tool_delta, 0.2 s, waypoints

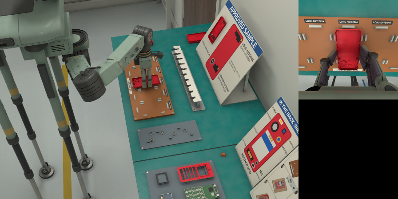R -78 1165 1336, -1 100 0, 19 0 -98, 64. Base. Camera 1203, -4 70 72, 100 5 0

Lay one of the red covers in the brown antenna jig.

R498500504500500500490 B500500500
